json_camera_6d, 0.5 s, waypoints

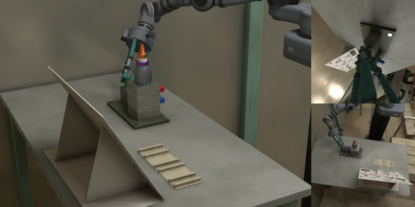R -104 -92 1866, -29 87 -41, 27 48 84, 22. Camera 719, -2 -93 -38
{"arm": {"position": [-0.104, -0.092, 1.866], "rotation": [-0.919, -0.131, 0.371, 0.268, 0.480, 0.835], "gripper": 0.022}}

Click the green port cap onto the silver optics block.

{"arm": {"position": [-0.104, -0.079, 1.871], "rotation": [-0.919, -0.134, 0.370, 0.269, 0.471, 0.840], "gripper": 0.000}}
